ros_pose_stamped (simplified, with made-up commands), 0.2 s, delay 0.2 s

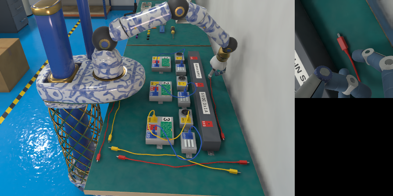R 604 211 54, -12 43 -90, 42 -80 -43, 33, tips 0 28 102, 20 12 146, -19 11 146. Base. Camera 309 -985 780, -5 79 -61, 100 6 -2
pose: {position: {x: 0.6044, y: 0.2113, z: 0.0537}, orientation: {x: -0.948, y: -0.223, z: 0.010, w: 0.226}}
gripper: {position: 0.0332}
thumb: {thumb_x: 0.0000, thumb_y: 0.0283, thumb_z: 0.1023}
index: {index_x: 0.0200, index_y: 0.0118, index_z: 0.1462}
middle: {middle_x: -0.0192, middle_y: 0.0115, middle_z: 0.1462}
base: {forward: 0.0000, left: 0.0000, turn_left: 0.000}

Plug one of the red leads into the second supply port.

pose: {position: {x: 0.6024, y: 0.2208, z: 0.0472}, orientation: {x: -0.951, y: -0.211, z: 0.023, w: 0.223}}
gripper: {position: 0.0329}
thumb: {thumb_x: 0.0000, thumb_y: 0.0282, thumb_z: 0.1024}
index: {index_x: 0.0199, index_y: 0.0118, index_z: 0.1462}
middle: {middle_x: -0.0188, middle_y: 0.0118, middle_z: 0.1462}
